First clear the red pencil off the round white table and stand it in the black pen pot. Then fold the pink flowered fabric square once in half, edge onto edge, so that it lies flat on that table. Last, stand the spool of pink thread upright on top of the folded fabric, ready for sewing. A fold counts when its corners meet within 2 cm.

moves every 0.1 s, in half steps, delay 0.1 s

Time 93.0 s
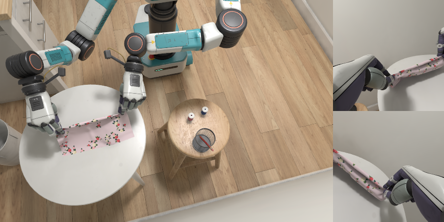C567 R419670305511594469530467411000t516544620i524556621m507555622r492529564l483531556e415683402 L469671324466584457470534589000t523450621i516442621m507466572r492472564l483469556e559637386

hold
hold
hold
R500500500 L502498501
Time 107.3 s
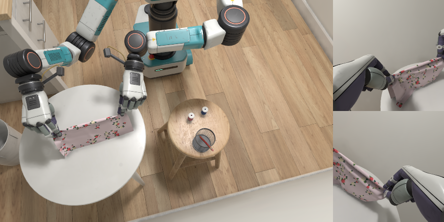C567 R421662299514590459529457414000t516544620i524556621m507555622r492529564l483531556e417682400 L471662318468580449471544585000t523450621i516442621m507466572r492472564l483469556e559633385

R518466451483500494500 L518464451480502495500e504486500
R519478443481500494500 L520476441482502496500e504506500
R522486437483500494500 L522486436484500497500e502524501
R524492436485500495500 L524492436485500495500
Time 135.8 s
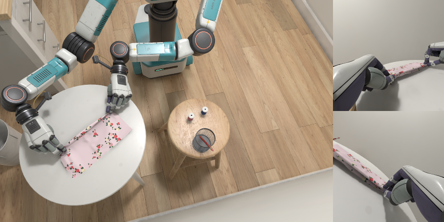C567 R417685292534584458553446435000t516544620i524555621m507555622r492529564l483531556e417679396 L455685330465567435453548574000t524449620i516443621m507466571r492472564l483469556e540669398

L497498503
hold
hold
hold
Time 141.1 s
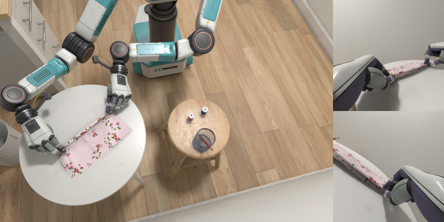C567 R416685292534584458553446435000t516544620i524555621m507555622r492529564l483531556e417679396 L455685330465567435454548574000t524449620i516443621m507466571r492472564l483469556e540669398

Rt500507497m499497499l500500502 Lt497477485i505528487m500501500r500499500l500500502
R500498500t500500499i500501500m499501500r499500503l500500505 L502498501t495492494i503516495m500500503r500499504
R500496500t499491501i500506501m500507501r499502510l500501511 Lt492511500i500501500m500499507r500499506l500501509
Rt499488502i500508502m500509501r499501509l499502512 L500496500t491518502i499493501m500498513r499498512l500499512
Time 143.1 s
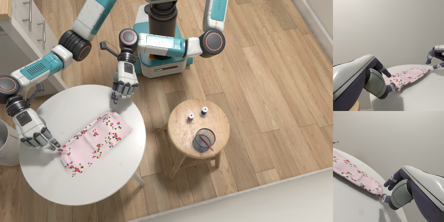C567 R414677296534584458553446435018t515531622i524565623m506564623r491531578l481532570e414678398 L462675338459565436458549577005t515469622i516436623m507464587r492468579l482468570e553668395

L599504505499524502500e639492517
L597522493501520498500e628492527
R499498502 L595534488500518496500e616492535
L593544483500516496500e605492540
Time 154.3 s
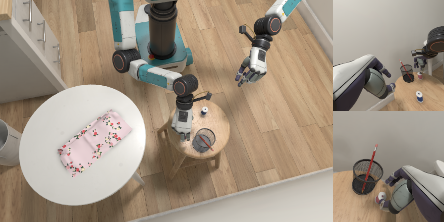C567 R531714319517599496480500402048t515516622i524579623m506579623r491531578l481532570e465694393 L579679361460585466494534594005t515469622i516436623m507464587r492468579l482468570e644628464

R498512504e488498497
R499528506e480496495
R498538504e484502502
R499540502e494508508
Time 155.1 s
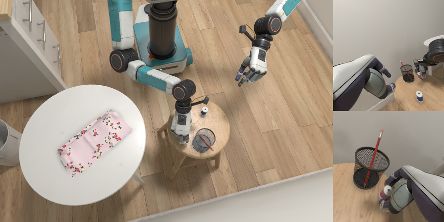C567 R531725320517599496480500402048t515516622i524579623m506579623r491531578l481532570e461695394 L579679361460585466494535594005t515469622i516436623m507464587r492468579l482468570e644628465

hold
Rt500503500m500496500
Rt500504500i500498500m500494500 L501498503
hold
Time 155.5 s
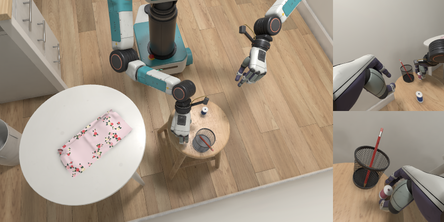C567 R531725320517599496480500402046t515517622i524579623m506577623r491531578l481532570e461695394 L579679360460585466494534594005t515469622i516436623m507464587r492468579l482468570e644628464

Rt500504500m500494500
Rt500504500i500496500m500494500
Rt500504500i500493500m500494500
Rt500505500i500492500m500494500
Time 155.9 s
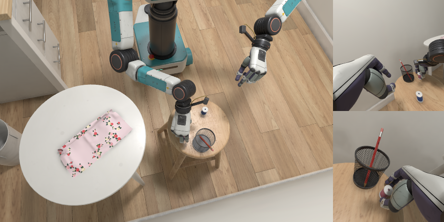C567 R531725320517599496480500402036t515522622i524575623m506570623r491531578l481532570e461695394 L579679361460585466494534594005t515469622i516436623m507464587r492468579l482468570e644628465

Rt500505500i500492500m500494500
Rt500505500i500492500m500494500
Rt500505499i500492499m500494499
Rt500505500i500493499m500494500
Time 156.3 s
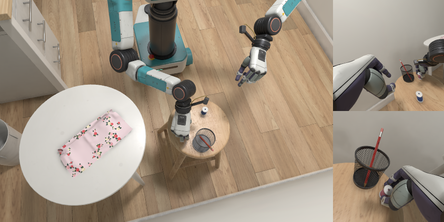C567 R531725320517599496480500402022t515527622i524565623m506563623r491531578l481532570e461695394 L579679361460585466494534594005t515469622i516436623m507464587r492468579l482468570e644628465

Rt500505500i500495499m500495500
Rt500504500m500495500
Rt500499500i500502501m500495500
Rt500504498i500501500m500498499
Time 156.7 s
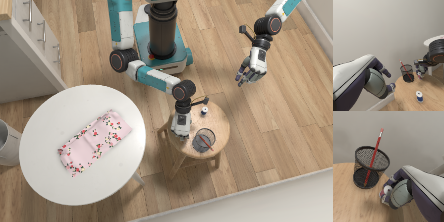C567 R531725320517599496480500402014t515530623i524560622m506557623r491531578l481532570e461695394 L579679361460585466494534594005t515469622i516436623m507464587r492468579l482468570e644628465

Rt500510497i499498500m500497498r500500498l501500499
Rt501512496r500499496l502499496
Rt500509498m500496498
Rm500495498r500499496l502499496
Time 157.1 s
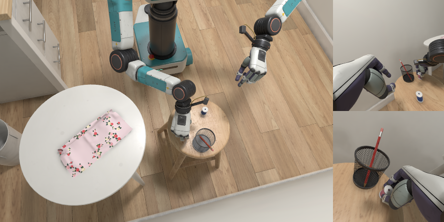C567 R530725320517599496480500402013t515532622i524562623m506558623r492531576l482532568e461695394 L579679361460585466494534594005t515469622i516436623m507464587r492468579l482468570e644628464

R500500500i499496499r500499496l501499496 L500500500
R502500501t501509497r500499496l501499496 L502500501
Rr500499496l501499496
Rt501510497r500499496l501500496
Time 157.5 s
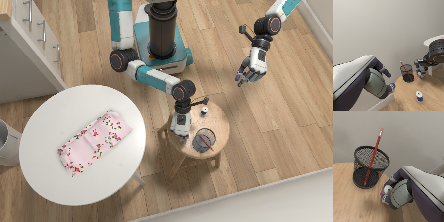C567 R531725320517599496480500402013t515532622i523561622m507557623r492529572l483531563e461695395 L579679361460585466494534594005t515469622i516436623m507464587r492468579l482468570e644628464

R500492500m499494497r500499496
R500478500t500510497r500499496l500500498
R495452496499500497500r500499496l500500498
R486424487496500494500r500500496
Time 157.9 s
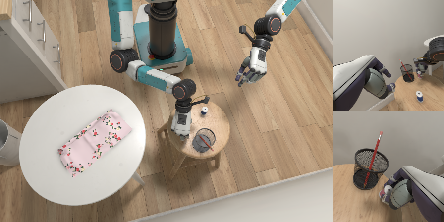C567 R531722320517598496480500402012t516532622i523561622m506557623r492528568l483530559e461695394 L579679361460585466494534594005t515469622i516436623m507464587r492468579l482468570e644628465

R471408476495500491500t500511497l500501499
R459408469494500489500e470474473
R451412467493500490500i500496499r500501497e463474475
R442414468494500493500e462474477
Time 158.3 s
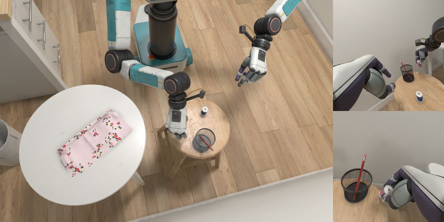C567 R524703314524597492480497402012t515532622i523561622m506557623r492528565l483531557e457691390 L579679361460585466494534594005t515469622i516436623m507464587r492468579l482468570e644628465

R437418470496502494500t500511496m500493497e463472479 L500498500
R432422472495502496500
R428426474496502498500
R425430477497502501500
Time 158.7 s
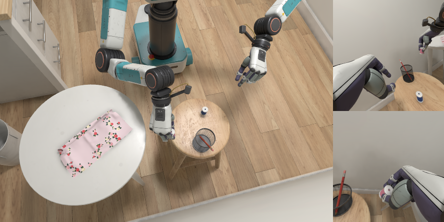C567 R510685308527595489479494402012t515532622i524560622m506557623r492529564l483531557e449685385 L579679361460585466494535594005t515469622i516436623m507464587r492468579l482468570e644628464

R420432477497504501500
R416436478499504502500
R412442480500502504500
R410448481499502506500
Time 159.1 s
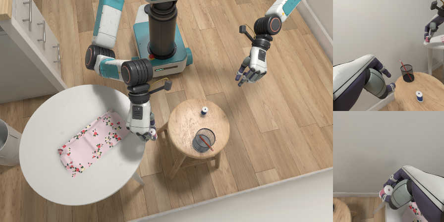C567 R493671303526596487477493403012t515532622i524560622m506557623r492529564l483531557e441678382 L579679361460585466494535594005t515469622i516436623m507464587r492468579l482468570e644628465

R406454480500504504500e449464497
R402460480502504505500 L500498500
R398472483503502508500
R398484483504500506500
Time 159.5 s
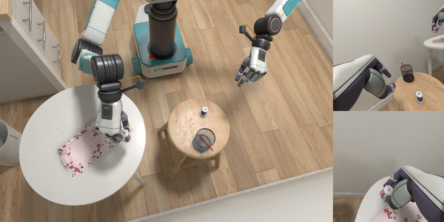C567 R472662299522597487476493403012t515532622i524560622m506557623r492529564l483531557e430670381 L579679361460585466494534594005t515469622i516436623m507464587r492468579l482468570e644628464

R398496483504500506500
R399512485504500506500
R405532486506498505500
R413550485507496503500
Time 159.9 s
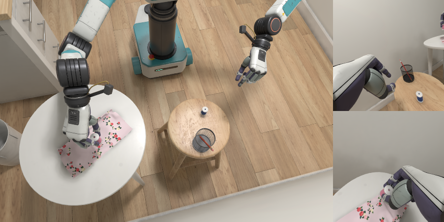C567 R449663295518598491476495403012t515532622i524560622m506557623r492529564l483531557e420666384 L579679361460585466494535594005t515469622i516436623m507464587r492468579l482468570e644628465

R429556488505496502500
R450550493504496500500
R473534497503496499500
R489514500
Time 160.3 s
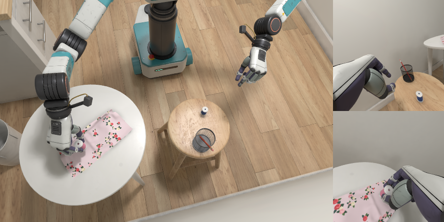C567 R436674293517598496480500402012t515532622i524560622m506557623r492529564l483531557e414667389 L579679361460585466494534594005t515469622i516436623m507464587r492468579l482468570e644628465

hold
hold
R501518498
R499534497
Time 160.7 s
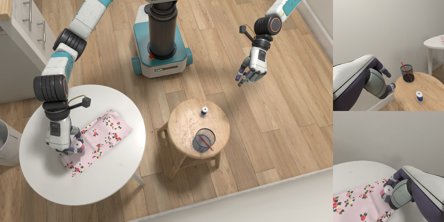C567 R435676293517598496480500402012t515532622i524560622m506557623r492529564l483531557e414667389 L579679361460585466494534594005t515469622i516436623m507464587r492468579l482468570e644628465

R499532497
R500516500
R503508499 L502500501
R503504499t500508498i500498500m499494498
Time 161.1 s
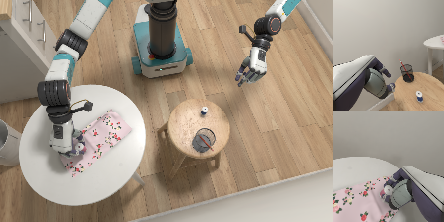C567 R435682292517598496480500402012t515532622i524560622m506557623r492529564l483531557e414670391 L579679361460585466494534594005t515469622i516436623m507464587r492468579l482468570e644628465

Rt500503499i500499500m500498499r500500499
Rt500499500i500500499m500501500r500500501l500500501
Ri500500499r499500500l499500500
Ri500501500m500501500r500500499l500500499
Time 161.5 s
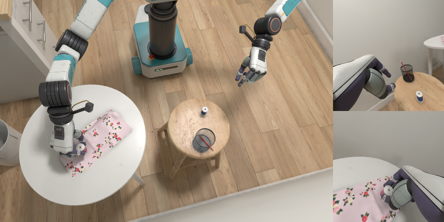C567 R435682292517598496480500402015t515530622i524562623m506558623r492529565l483531557e414670391 L579679361460585466494535594005t515469622i516436623m507464587r492468579l482468570e644628465

Rt500499500m500502500r500500499l501500500
Rt500497500i500504500m500504500l501500500
Rt500493500i500508500m500510500r500500503l501499504
Rt500491500i500511500m500513500r500499506l500500508
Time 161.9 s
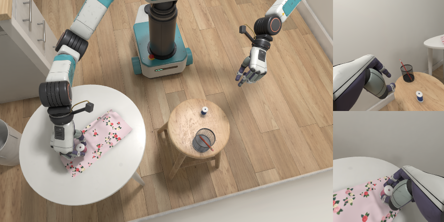C567 R435682292517598496480500402019t515528622i524564623m506561623r492529564l483531556e414670391 L579679361460585466494534594005t515469622i516436623m507464587r492468579l482468570e644628465

Rt500490500i500513500m500514500r499501509l500500506
Rt500491500i500512500m500512500l499501509
Ri500507500l500501505
Rt500497500r500501503l500501504
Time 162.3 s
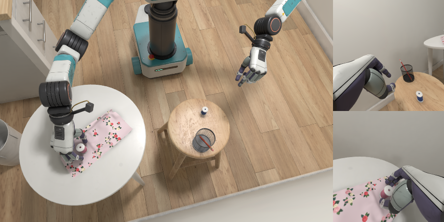C567 R435682292517598496480500402045t515518622i524579623m506577623r492530573l482531565e414670391 L579679361460585466494534594005t515469622i516436623m507464587r492468579l482468570e644628465

Ri500499500r500501503l500501502
Rr500501503l500501502
Rl500501502 L497498501
R497500503l500500503
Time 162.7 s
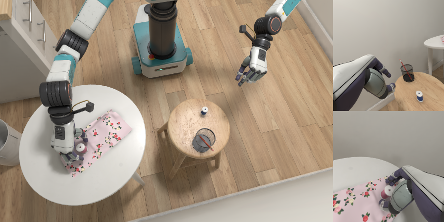C567 R436682292517598496481500402048t515516622i524579623m506579623r492531577l482532568e415670391 L579679361460585466493535594005t515469622i516436623m507464587r492468579l482468570e644628465

R497498501
hold
hold
R499486502
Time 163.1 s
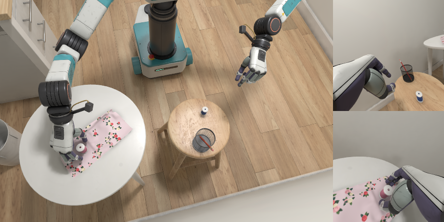C567 R435682292517598496480500402048t515516622i524579623m506579623r492531578l482532570e414670391 L579679361460585466494534594005t515469622i516436623m507464587r492468579l482468570e644628464

R499468502
R501440503
R504420506
R503412517
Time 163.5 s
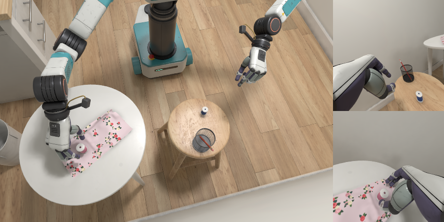C567 R435673293517598496480500402048t515516622i524579623m506579623r492531578l482532570e414667389 L579679361460585466494534594005t515469622i516436623m507464587r492468579l482468570e644628465

R501416531 L500498500
R500426548
R501440562
R503462563
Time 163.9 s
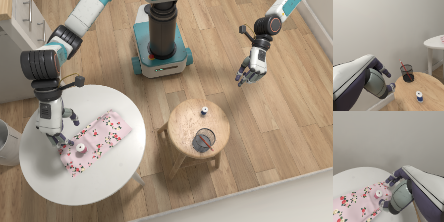C567 R435656301517598496480499402048t515516622i524579623m506579623r492531578l482532570e412661387 L579679361460585466494534594005t515469622i516436623m507464587r492468579l482468570e644628464

R503480552502500501500
R501494531
R500498511
hold
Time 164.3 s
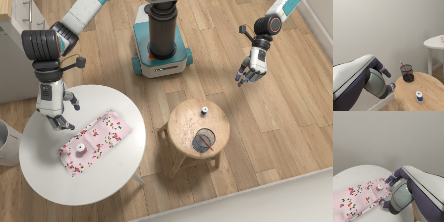C567 R436652310517599496480499402048t515516622i524579623m506579623r492531578l482532570e408661391 L579679361460585466494534594005t515469622i516436623m507464587r492468579l482468570e644628465

hold
hold
hold
hold
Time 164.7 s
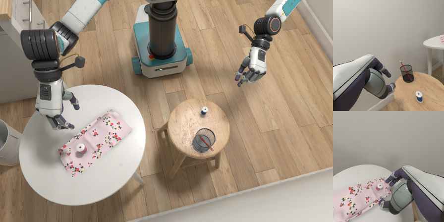C567 R435652310517599496480500402048t515516622i524579623m506579623r492531578l482532570e408661391 L579679361460585466494535594005t515469622i516436623m507464587r492468579l482468570e644628464

R503500499
hold
hold
R499498502
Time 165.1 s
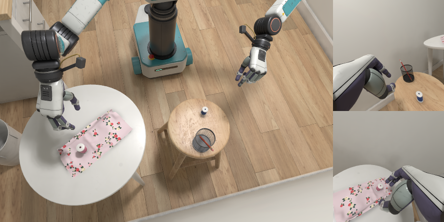C567 R436652310517599497480500402048t515516622i524579623m506579623r492531578l482532570e408661391 L579679361460585466494534594005t515469622i516436623m507464587r492468579l482468570e644628465

hold
hold
hold
hold
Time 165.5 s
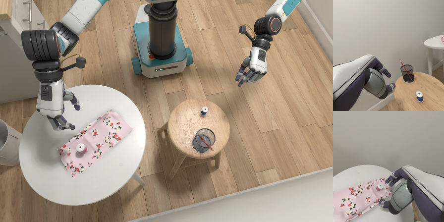C567 R436652310517599497480500402048t515516622i524579623m506579623r492531578l482532570e408661391 L579679361460585466494534594005t515469622i516436623m507464587r492468579l482468570e644628465

hold
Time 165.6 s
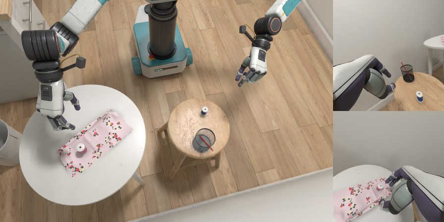C567 R436652310517599497480500402048t515516622i524579623m506579623r492531578l482532570e408661391 L579679361460585466494534594005t515469622i516436623m507464587r492468579l482468570e644628465

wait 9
L499498502
hold
hold
hold
hold
hold
hold
R500498500
done
